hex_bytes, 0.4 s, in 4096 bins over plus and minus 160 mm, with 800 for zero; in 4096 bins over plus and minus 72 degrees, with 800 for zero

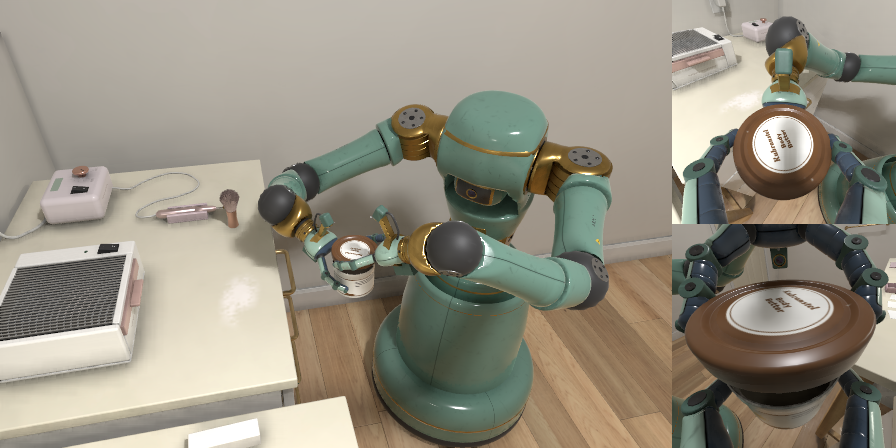R 35 509 541, 72 34 -60, -64 0 -77, 53, tips 0 -33 96, 0 32 97. L 32 461 542, -66 50 56, 64 0 76, 65, tips 0 38 97, 0 -38 97. Camera 1335, 0 60 80, 100 -1 0

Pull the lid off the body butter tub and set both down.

7758616B87B380281E89F8008008008008008006E37A06188538007CD65C800800800800800800
